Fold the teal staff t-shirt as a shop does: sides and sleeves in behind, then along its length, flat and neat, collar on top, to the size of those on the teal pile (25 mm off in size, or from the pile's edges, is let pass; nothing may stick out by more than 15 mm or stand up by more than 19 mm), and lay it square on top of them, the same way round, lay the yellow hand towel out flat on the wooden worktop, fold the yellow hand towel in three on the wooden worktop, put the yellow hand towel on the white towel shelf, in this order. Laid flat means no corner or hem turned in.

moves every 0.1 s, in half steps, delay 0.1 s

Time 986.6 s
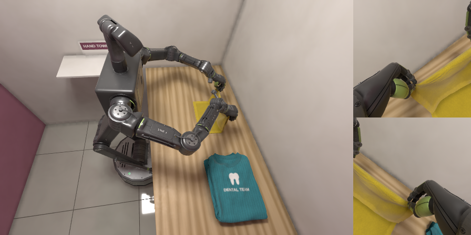C555 R600711403515598508597483520000t516544622i522559626m505556625r487550622l473551610e526667329 L592712460517598496402517495000t514453621i522442626m502445625r488450621l472448609e502679512

R468500495501500497500 L469500497501500497500
R468500495 L468500495
R469502494501500497500i497473487 L468502495
R469504497 L471504496501500497500
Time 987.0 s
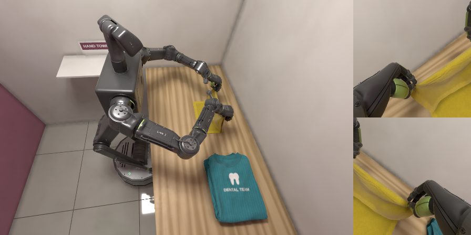C555 R593712403517598509596482520000t515544622i522559626m503556625r487550622l473551610e524668325 L586713459518598496402518495000t514453621i522442626m502445625r488450621l472448609e498681515

R469508497501500497500t506535478e494504487 L471506496
R471508496i497475488r501499500 L471508496501500497500
R471508496501500497500t506529481i497481490 L471508496
R471510496 L471510496501502497500
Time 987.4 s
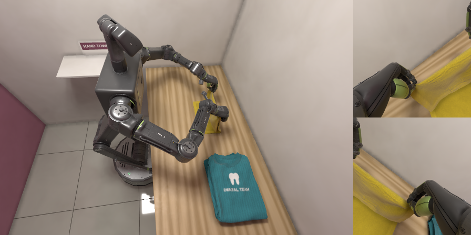C555 R587714402519598509596479520000t515549620i522552624m503557625r487550622l473551610e523670322 L580715459521598496402521495000t514453621i522442626m502445625r488450621l472448609e495682518

R472512495501500497500 L472510498
R472512495501500497500 L473512496501500497500
R472514495502500496500 L473514496499500496500
R473516496502500496500 L473516496499500496500
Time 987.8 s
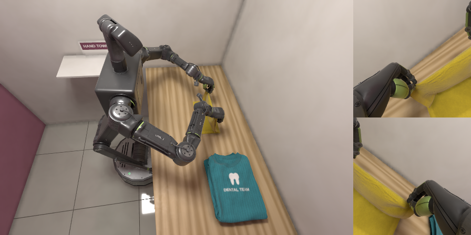C555 R581717402522597510595476519000t515550620i522552624m503557626r488549622l473551610e520673319 L574718458523597496403523496000t514453621i522442626m502445625r488450621l472448609e490684520

R473516496 L473516496499500496500e486504507
R474516498501500497500 L475516495501500497500
R476518497499500496500 L476516497501500497500
R478518496499500496500 L476518497501500497500
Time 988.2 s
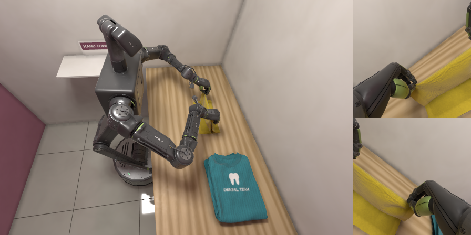C555 R576721401525596510595474519000t515550620i522552624m503557626r488549622l473551610e518677317 L569722458526597496403526496000t514453621i522442626m502445625r488450621l472448609e487685522

R478518496501500497500 L479518497499500496500
R478518496502500496500e491510494 L479520497499500496500
R478522496 L479520497502500496500
R479522497502498496500 L479520497502500496500
